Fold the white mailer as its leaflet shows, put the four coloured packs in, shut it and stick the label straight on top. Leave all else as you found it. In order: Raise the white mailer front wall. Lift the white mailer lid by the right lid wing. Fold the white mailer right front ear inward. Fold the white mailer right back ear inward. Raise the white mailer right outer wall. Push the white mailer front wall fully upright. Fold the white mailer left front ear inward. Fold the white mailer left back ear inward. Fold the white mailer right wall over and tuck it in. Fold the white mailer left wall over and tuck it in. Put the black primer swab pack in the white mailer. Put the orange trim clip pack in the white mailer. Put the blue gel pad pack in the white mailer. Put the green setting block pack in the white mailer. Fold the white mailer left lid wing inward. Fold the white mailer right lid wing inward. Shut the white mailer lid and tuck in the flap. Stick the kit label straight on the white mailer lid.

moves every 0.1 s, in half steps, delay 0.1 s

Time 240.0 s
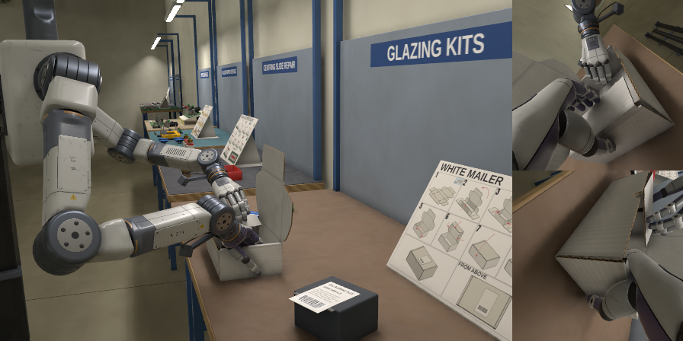C511 R496615534560580504483508598005t515536623i520555624m504556624r488556622l473556609e415569454 L480601586531592475479532592065t516489626i521410627m504408625r488410622l473408608e390552654

Lt500489498i500507499m500504499r500503500l500503501
Lt500487498i500510499m500507500r500506500l500506501
L504508500510500498500t500485497i500512498m500509499r500509500l500508500e509488505
L508518498524498495500i500511499m500509500r500510500l500509500e517478508
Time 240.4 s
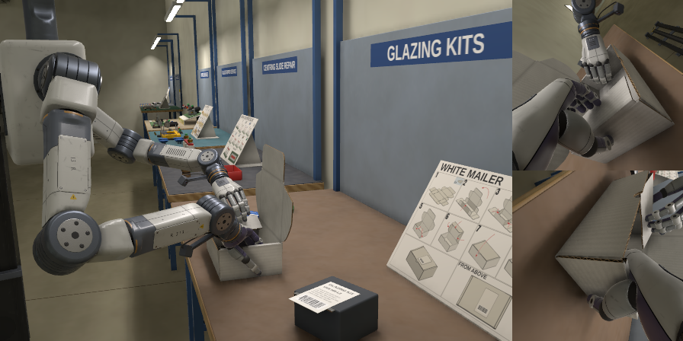C511 R496615534560580504483508598005t515536623i520555624m504556624r488556622l473556609e415569454 L481601586532592476479532592051t516482625i521418626m504415625r488415622l473413610e390552654

L510522498531498490500t500491498i500507499m500507499r500509500l500508500e519478507
L511526499530496488500t500492499i500506500m500505500r500507500l500507500e513484505
L510528502523496487500t500490499i500506500m500505500r500506500l500506500e505494502
L507528506518494487500t500489498m500505500l500504500
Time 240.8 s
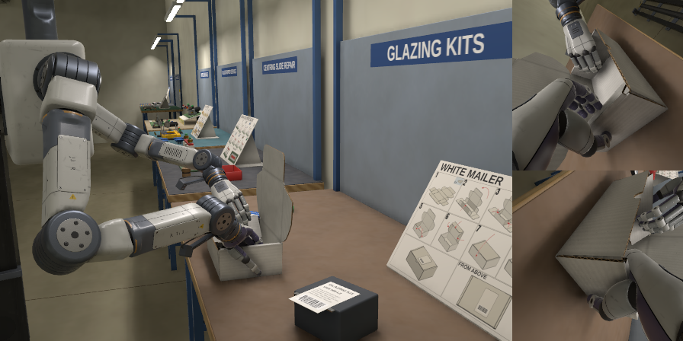C511 R496615534560580504483508598005t515536623i520555624m504556624r488556622l473556609e415569454 L482605587539592495478514597037t516477623i521426625m504424624r488425622l473424609e393548656

L505524506515496484500t500487497i500506499m500505499r500504500l500504500
L503522507514496482500t501487497i500507499m500505500r500504500l500504500
L503520507512496483500t501488498i500508499m500505500r500504500l500504500
L503518507510496484500t502488498i500508499m500504500r500504500l500503500
